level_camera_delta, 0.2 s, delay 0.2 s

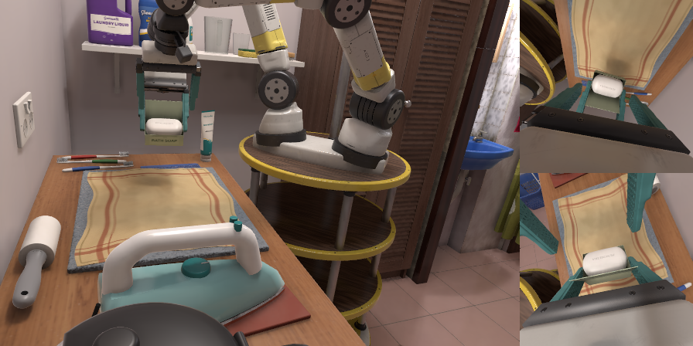R -220 238 944, 12 90 -41, -96 0 -28, 92. L -202 169 896, -12 90 41, -95 1 -31, 104. Camera 1250, 3 34 94, 100 -10 0

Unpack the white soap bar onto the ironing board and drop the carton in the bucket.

R500500500500500500498 L497501503499505501500
